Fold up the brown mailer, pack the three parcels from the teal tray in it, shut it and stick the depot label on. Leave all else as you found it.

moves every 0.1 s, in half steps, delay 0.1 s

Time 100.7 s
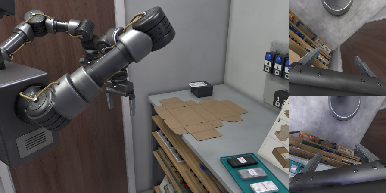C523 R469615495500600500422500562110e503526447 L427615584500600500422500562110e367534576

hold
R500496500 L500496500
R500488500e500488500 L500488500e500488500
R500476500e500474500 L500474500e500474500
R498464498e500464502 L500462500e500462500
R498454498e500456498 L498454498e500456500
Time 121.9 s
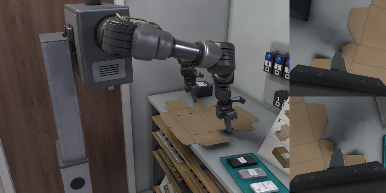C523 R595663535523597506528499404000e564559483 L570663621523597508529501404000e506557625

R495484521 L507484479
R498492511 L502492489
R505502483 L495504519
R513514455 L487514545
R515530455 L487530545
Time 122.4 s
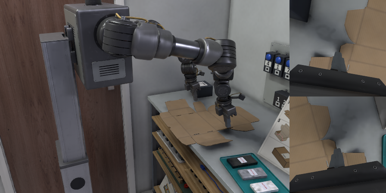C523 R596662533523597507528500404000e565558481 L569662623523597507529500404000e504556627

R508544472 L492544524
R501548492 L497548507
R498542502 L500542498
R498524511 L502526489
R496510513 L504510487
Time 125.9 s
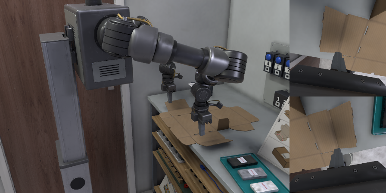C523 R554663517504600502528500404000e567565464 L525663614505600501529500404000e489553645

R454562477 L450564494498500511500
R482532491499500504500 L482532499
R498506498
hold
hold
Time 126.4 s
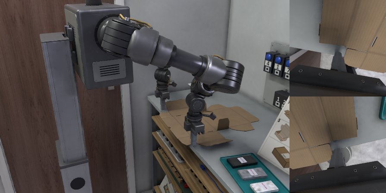C523 R548671514500600500528500404000e564571463 L519671613500600500529500404000e488559645

hold
R502510502 L499510496
R502520502500498500500 L497520494
R500520502 L497520494500498500500
R499512506 L501510492
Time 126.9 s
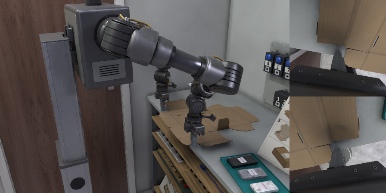C523 R549674514500600500529500404000e564572464 L518674612500600500529500404000e488561644

R494504511 L504504487
R493502517 L505504483
R495502517 L505504483
R498504514 L505504483
R498502511 L505504483
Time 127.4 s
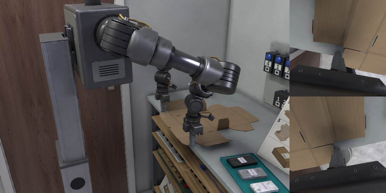C523 R547674517500600500529499404000e563573467 L519674610500600501530501404000e489562642

R499502508 L504504487
hold
hold
R499498508 L504500489
R497494509 L504496489
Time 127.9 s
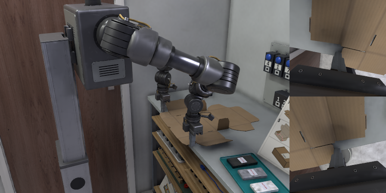C523 R547674517500600499529499404000e563573468 L519674609500600501530501405000e490562642

R497488509 L504488489
R498480511 L504480489
R496474513 L504474487
R494470513 L504472485
R495466517 L505466483
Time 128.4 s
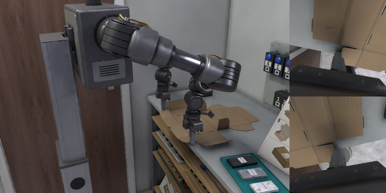C523 R547670517501600499529499404000e563571468 L519670609500600502530502404000e490560642

R493462521 L507464479
R492466526 L508468474
R492474526 L510474474
R493484521 L509484478
R498494511 L504494489
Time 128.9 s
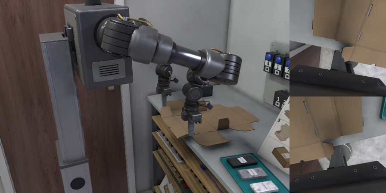C523 R546661522500600499529499404000e565566471 L521661604500600501530501404000e492554642

R505504483 L497504517
R513512457 L489514542e474498525
R513530455 L487530543e477508518
R506544473 L490542524
R501548492 L495546507
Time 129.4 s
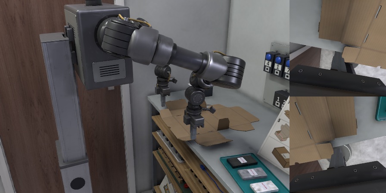C523 R548667515500600500529500404000e565569464 L519667611500600500530500404000e488556645

R501540504 L500542498
R498526511e492510515 L505526491
R496510513 L506510487
R494498515 L504498485
R494490513 L502492486
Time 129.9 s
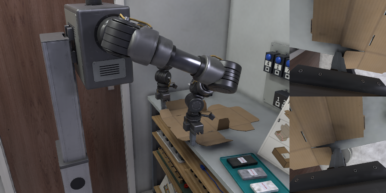C523 R547673517500600500529500404000e563572467 L519673609500600500530500404000e489561642

R496482513 L504480485
R495474517 L505474483
R494470525 L508470474
R491468532 L511470468
R488472538 L513472459
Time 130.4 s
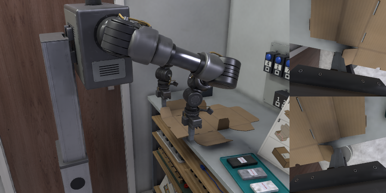C523 R546666522500600500529499404000e564568471 L521666605500600501529501404000e492557641

R485480545 L515480455
R485488553 L518488448
R485492555 L519494446
R484500551 L515500447
R485510545 L512510451
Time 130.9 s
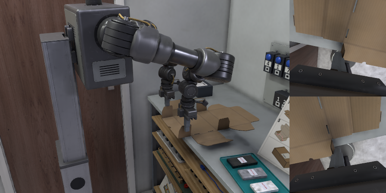C523 R542663534500600500529500404000e561568483 L525663592500600500530500404000e499557634

R487522541 L511522458
R490532536 L510532464e520522464
R492536526 L508536476
R496534515 L506532485
R499526506 L501524494
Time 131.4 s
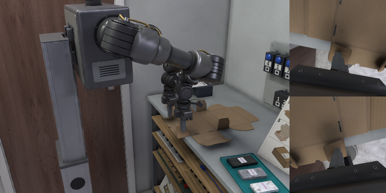C523 R540670543500600500529500404000e555573491 L527670584500600500530500404000e503563626

R500512498 L498512500
R505476479 L493476519
R511442460 L489444540
R519434442 L483434558
R522440438500502500510e541450440 L476444565500498500500
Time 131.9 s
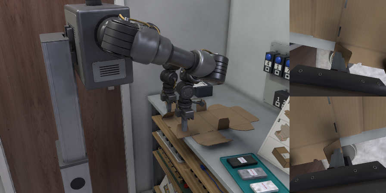C523 R542663535500600500529500404000e561568484 L525663591500600500530500404000e500557633

R525434469500516500509e532432474 L463452545500488500500
R526428512498534502522e520422513 L454460516500474500500
R522448537498554502500e505450532 L461476496500458500500
R519476543498570500529e494470539 L472492490500446502500
R517494542500578500500e490488536 L482502487500440502500
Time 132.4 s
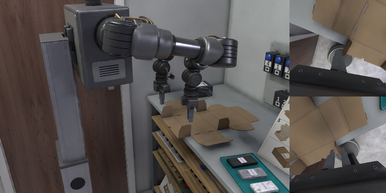C523 R548649537500600500492500400033e565554485 L516654595500600500556500417000e493553642

R519498539500580500518e489500528 L486506486500440500500
R516500536500580500500 L487508484500442500500
R514500538500578500516 L487506486500442500500
R513500542500578500500e485498531 L486508486500440500500
R514504546502578502517e484498535 L488508488500440500500
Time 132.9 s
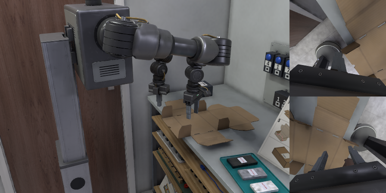C523 R552649547499600500428499431067e561556493 L512656592500600500591500458000e492557641

R513510565509574503500 L488510488500440500500
R510522582515566508507 L488512488500440500500e499516494
R504536599526542512500 L489514486500440500500e501516494
R499552606534516510500 L491518485500442500500
R498576584530502507500 L496536490500450500500
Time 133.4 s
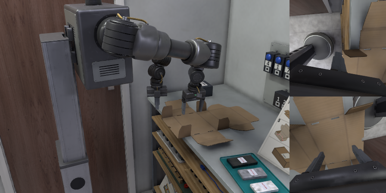C523 R554656570494598518404499471088e553564502 L509660588500600500599500511000e492562639

R498592549519498505500 L499548494500462500500
R499568520510498500500 L500536498500478500500
R499524508504498497503
R500502500 L500502498
hold
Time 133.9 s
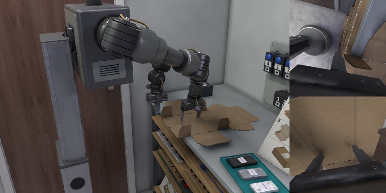C523 R554669577492596526404500471091e546573506 L509666588500600500596500529000e491568638

R502500498502500500500
hold
hold
R498500500
hold
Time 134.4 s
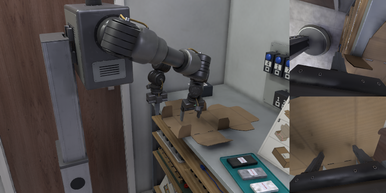C523 R554669577492596527404500471091e547573505 L509667588500600500596500529000e490568638

hold
hold
R503516504 L507500503
R505532505 L513502506
R503532504 L515502508
R502520502500500500500 L513500506
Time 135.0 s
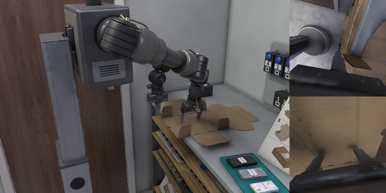C523 R554673577492596526404500471091e543575508 L511667588500600500596500529000e491568638

R502522502 L515498506
L519494507
L520484509
L522476509
L526470510
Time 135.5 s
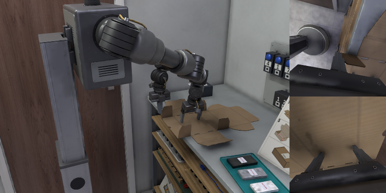C523 R554673577492596526404500471091e542575509 L514664589500600501596500529000e492565638

L532468511
L541470513
L547474516
L552482518e514472498
R498522500 L549490516500498498500
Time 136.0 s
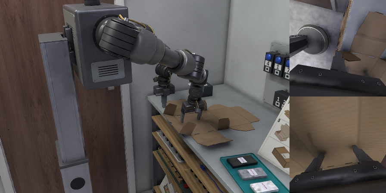C523 R555673577492596527404500471091e542575509 L522656592500600500596500529000e495559638

L549498516
L549504516
L547512516
L543518515
L537524514
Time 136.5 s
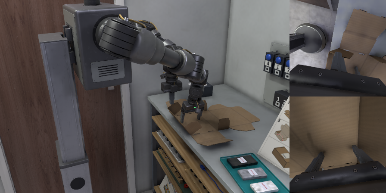C523 R555673577492596527404500471091e542575509 L532654595500600500596500530000e498557636

L530526511
L519526507
L509524505
hold
hold
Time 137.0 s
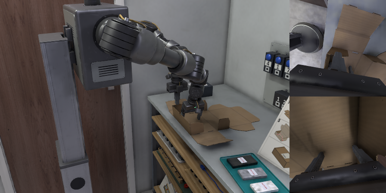C523 R555673577492596527404500471091e542575509 L539655597502600500595498530000e500557633

hold
R498484500
R498446500
R505414503e552446469 L494520501
R500406500
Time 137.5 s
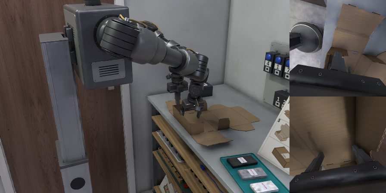C523 R554666577492596526404500471091e549569505 L540656597502600500595498530000e500557633

R489418496
R477434494
R464464490
R453494488
R468532491
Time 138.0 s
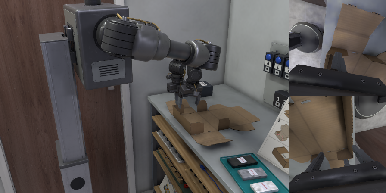C523 R549649575492596527404501471091e555563499 L540656597502600500595498530000e500557633

R489560498
R505576503
R509582505
R515570506
R515558504
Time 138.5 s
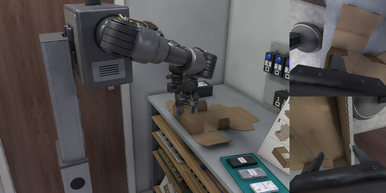C523 R547665575492596526404500471091e549574502 L540656597502600500595498530000e500557633

R513540504
R507532503
R505520503
R502516502500500500491
R502518500
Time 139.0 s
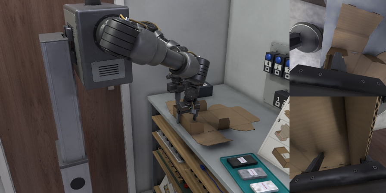C523 R549673575493596527404501471091e545577504 L539656597502600500595498530000e500557633

R502518500
R498518498
hold
hold
hold
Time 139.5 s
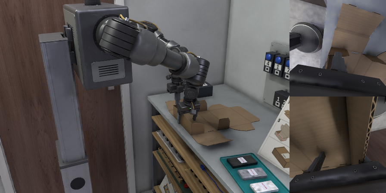C523 R549673576494596528404503471083e545577504 L539656597502600500595498530000e500557633

hold
L505488505499500504523
L520462509500502502540
L552456518501502494540
L575472522504500489540
L592494527506500485540
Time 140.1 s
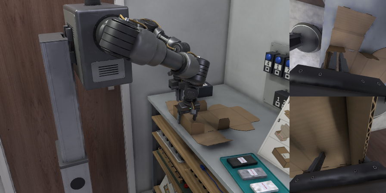C523 R549673576494596528404503471083e545577504 L545649599504600501596496529022e502553632

L600504530505500481540e522498472
L603510531505502479540e525502467
L599514532507502479532e521508466
L582540527506500485500e523528454
L560568518
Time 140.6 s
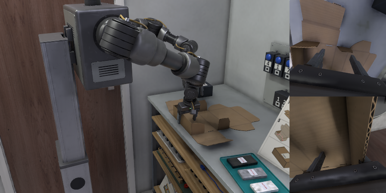C523 R549673576495596527404503471083e546577504 L570650606520598506594479528090e508555622

L534590510498500502500
L511592504497500509500
L494566501497500509500
L488528498
L486506498
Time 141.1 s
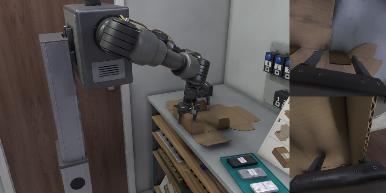C523 R549673576494596527404503471083e546577504 L575668608516599505594483528090e511567608

L483502497
L481500497
R498518498 L479494495
L474488492
L470482491497502509500
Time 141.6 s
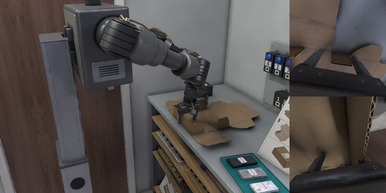C523 R549673576494596527404503471083e546577503 L572665607518598505594481529091e509564616

L464476492496502515500
L458472491493500521505
L449476486492500526500
L443480485492500528517
L439486486492500528500
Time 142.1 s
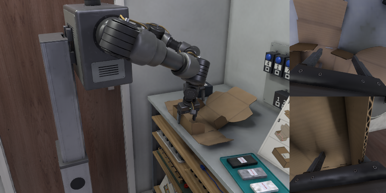C523 R549673576494596527405503470083e546577504 L564657604507600502596493529106e509558620

L441492486492500526490
L449504488
L460514492497500507479
L471522495500500498500
L481524495501500496485e487506516
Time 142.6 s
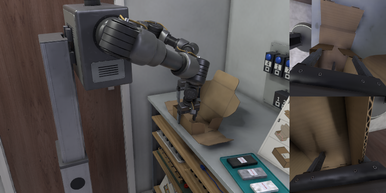C523 R549673576494596527405503470083e546577504 L553654601497600499596503529090e506557624

L489522496502500498500
L497516494500500500487
L499516496
L500514498
hold
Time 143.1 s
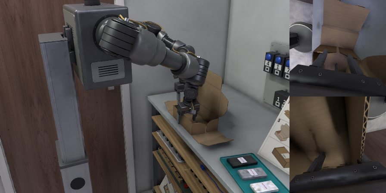C523 R549673576494596527405503470083e545577504 L550656599502600501596498529062e505557627

hold
R500510500497500507511 L500520500498500502496
R500494500e505488503 L500524500
R491450497e530466485
R485402492499502504478e552444469
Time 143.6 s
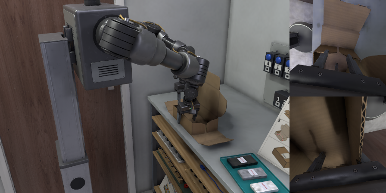C523 R548671575493596526405501470092e548574503 L550657599501600500596499529057e505558627

R490384475496500501500
R502392453489500498460
R523428419481500497462
R542462389475500494460
R552484374472498492472e536462447
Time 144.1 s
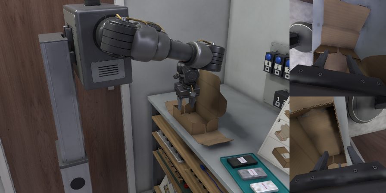C523 R549647562495598518404501471045e561560491 L550657599501600500596499529057e505558627

R554488373472490489478e533446454
R553492390479466483500e529446455
R550496411487444480497e524460451
R545502430492432479500e520470452
R539504445496428478497
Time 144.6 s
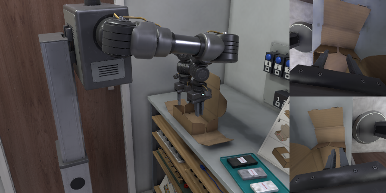C523 R561644534508600502417508445013e568549478 L550657599501600500596499529057e505558627

R537504453498426478500
R537504455499428480500
R535506456499428480500
R535506456499428480496
R535508456499428480500e508484424
